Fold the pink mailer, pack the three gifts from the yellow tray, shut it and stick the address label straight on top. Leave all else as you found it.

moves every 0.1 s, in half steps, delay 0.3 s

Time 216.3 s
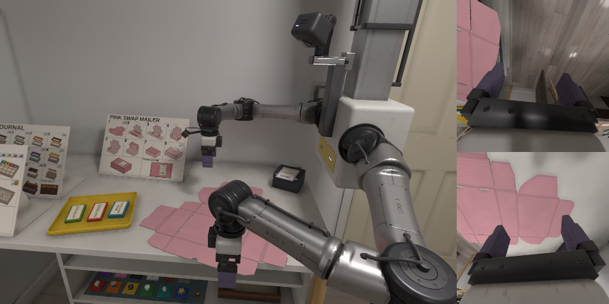C523 R488610487500600500508500600094e524574559 L507624366500600500492500400094e575586323

hold
R500498500 L500498500
R500494500e500494500 L500494500e500494500
R500486500e500486500 L500486500e500486500
R500478500e500478500 L500480500e500478500
R500474500e500472500 L500474500e500472500
R500468500e500466500 L500466500e500466500
R500462500e500462500 L500460500e500462500
R500454500e500458500 L500456500e500460500
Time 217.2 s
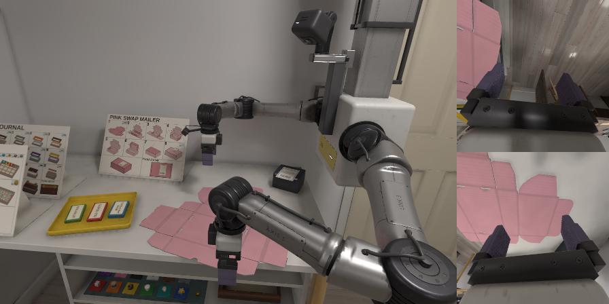C523 R488606487500600500508500600094e524569559 L507620366500600500492500400094e575582323

R500450500e498456499 L500450500e497458501
R500454500e498458499 L500456500e497460501
R500462500e500464500 L500462500e500464500
R500464500e500464500 L500464500e500464500
R500466500e500464500 L500464500e500464500
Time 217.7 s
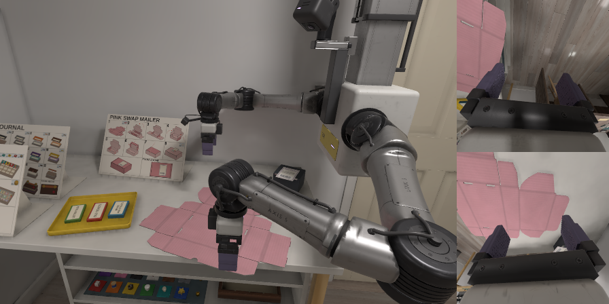C523 R488594487500600500508500600094e524558559 L507608366500600500492500400094e575571323

R500466500e500466500 L500466500e500466500
R500466500e500466500 L500466500e500466500
R500466500e500466500 L500466500e500464500
R500464500e500464500 L500464500e500464500
R500466500e500466500 L500466500e500464500
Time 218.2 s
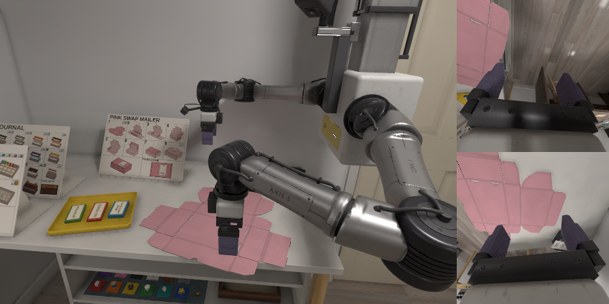C523 R488585487500600500508500600094e524549559 L507599366500600500492500400094e575562323

R500466500e500466500 L500466500e500466500
R500468500e500466500 L500466500e500466500
R500464500e500464500 L500464500e500466500
R500466500e500466500 L500466500e500466500
R500464500e500464500 L500464500e500466500
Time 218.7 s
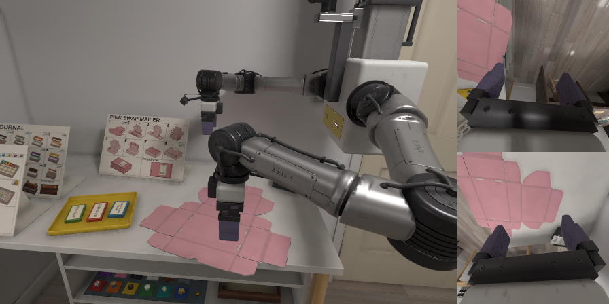C523 R488575487500600500508500600094e524539559 L507589366500600500492500400094e575552323

R500466500e500466500 L500466500e500466500
R500466500e500466500 L500468500e500466500
R500468500e500468500 L500470500e500466500
R500466500e500466500 L500464500e500466500
R500466500e500466500 L500464500e500466500
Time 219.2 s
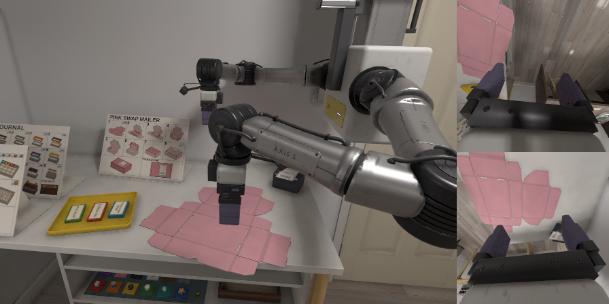C523 R488566487500600500508500600094e524530559 L507580366500600500492500400094e575543323

R500466500e500466500 L500466500e500466500
R500468500e500466500 L500468500e500466500
R500464500e500466500 L500464500e500466500
R500464500e500466500 L500466500e500466500
R500468500e500466500 L500468500e500466500
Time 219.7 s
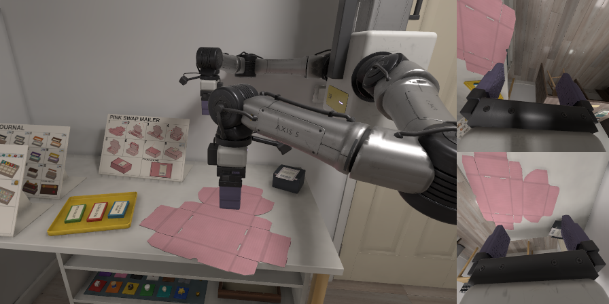C523 R488557487500600500508500600094e524521559 L507571366500600500492500400094e575534323

R500470500e500468500 L500470500e500466500
R500466500e500466500 L500464500e500466500
R500466500e500466500 L500466500e500466500
R500464500e500464500 L500464500e500466500
R500466500e500466500 L500468500e500466500
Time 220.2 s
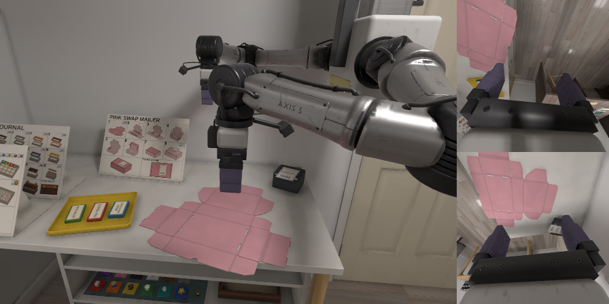C523 R488548487500600500508500600094e524512559 L507562366500600500492500400094e575525323

R500466500e500466500 L500466500e500466500
R500466500e500466500 L500466500e500466500
R500468500e500468500 L500466500e500466500
R500468500e500468500 L500468500e500466500
R500468500e500468500 L500468500e500468500
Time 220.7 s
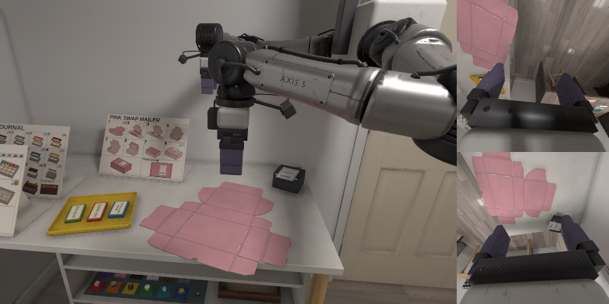C523 R488539487500600500508500600094e524503559 L507553366500600500492500400094e575516323

R500466500e500466500 L500466500e500468500
R500466500e500468500 L500468500e500468500
R500468500e500468500 L500470500e500468500
R500468500e500468500 L500468500e500468500
R500468500e500468500 L500466500e500468500
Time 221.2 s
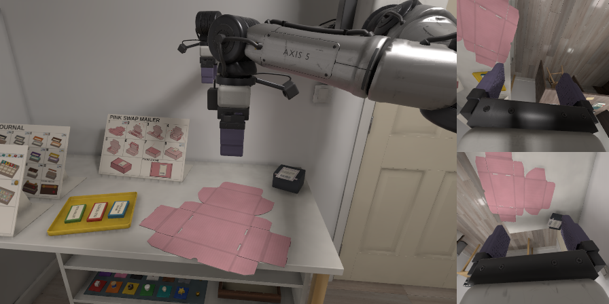C523 R488530487500600500508500600094e524494559 L507544366500600500492500400094e575507323

R500468500e500468500 L500468500e500468500
R500468500e500468500 L500468500e500468500
R500468500e500468500 L500468500e500468500
R500468500e500468500 L500468500e500468500
R500468500e500468500 L500468500e500468500
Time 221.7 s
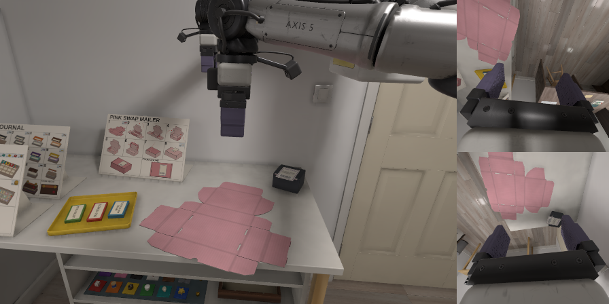C523 R488521487500600500508500600094e524485559 L507535366500600500492500400094e575498323

R500470500e500470500 L500470500e500468500
R500476500e500472500 L500474500e502470501
R500482500e500476500 L500482500e502472501
R500488500e500482500 L500490500
Re500496500
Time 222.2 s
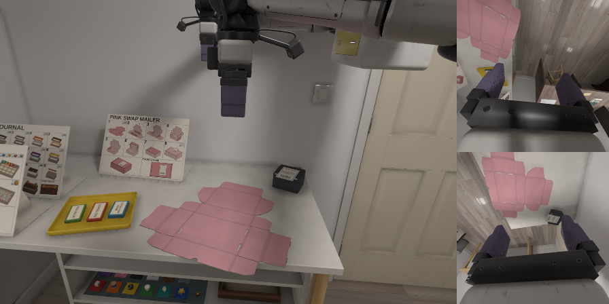C523 R488513487500600500508500600094e524477559 L507527366500600500492500400094e575490323

hold
hold
hold
hold
hold
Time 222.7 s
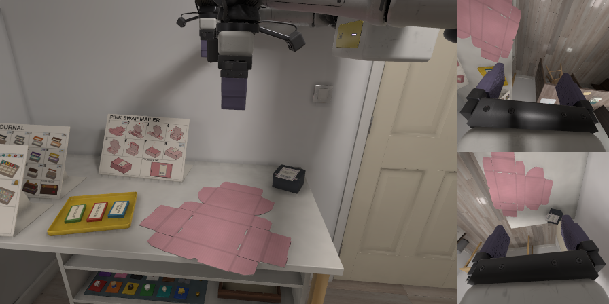C523 R488511487500600500508500600094e524475559 L507525366500600500492500400094e575488323

B501500504
B503500510
B506500516
B509500523
B511500529
B513499536
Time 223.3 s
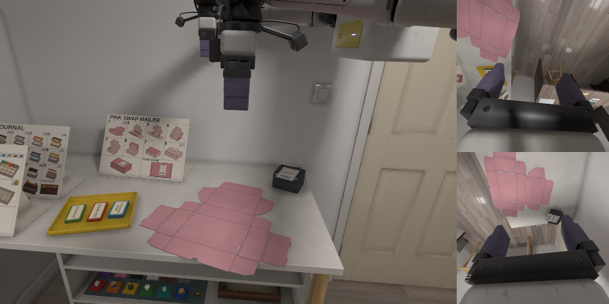C523 R486511484500600500505500600094e521475557 L508525364500600500495500400094e578488322

B515499541
R500500500 B518498547
B521497553
B524496558
B527495562
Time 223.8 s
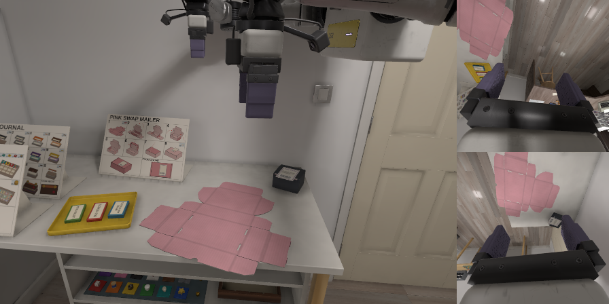C523 R478511466500600500492500600094e502475543 L516525350500600500508500400094e591488319

B529493566
B531490571
B532488575
B534486577
B535483580
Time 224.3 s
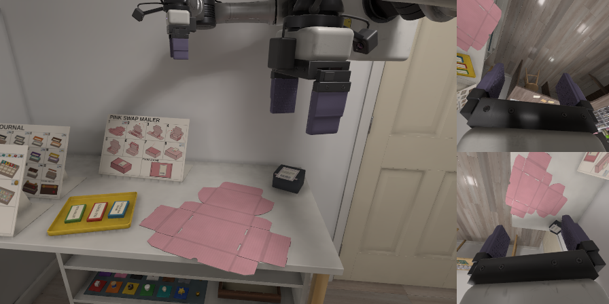C523 R467511436500600500468500595094e472475517 L532525333500600500532500405094e612488320

B535480582
B535477584
B535474585
B534472586
B531470586
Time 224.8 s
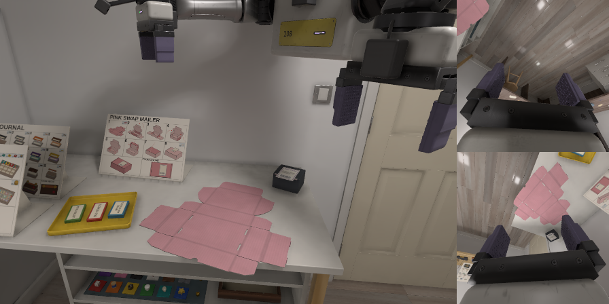C523 R462511402500600500442500581094e443475480 L555525322500600500559500419094e635488334

B528468586
B527466586
B524466584
B521466582
B518466580
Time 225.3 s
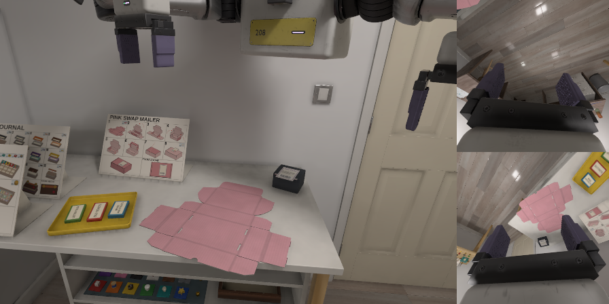C523 R467511372500600500419500558094e424475440 L580525326500600500581500442094e653488362

B514467577
B511469573
B510471570
B507472566
B504475561
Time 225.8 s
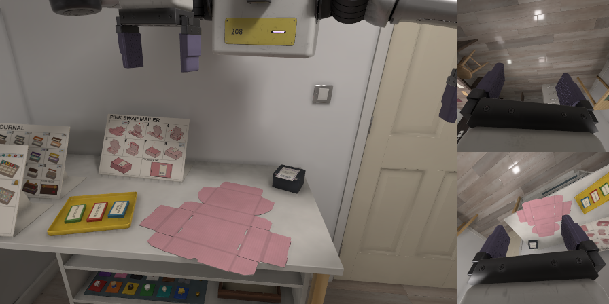C523 R480511354500600500405500532094e419475407 L601525343500600500595500468094e661488399

B504478557
B503480552
B501482546
B500485540
B500488534
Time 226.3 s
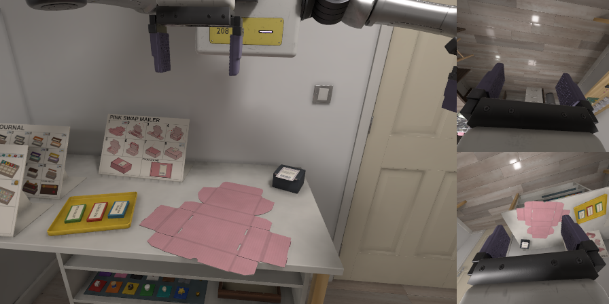C523 R495511346500600500401500510094e424475384 L616525363500600500599500490094e661488431

B499490528
B499493522
B500495515
B500497509
hold
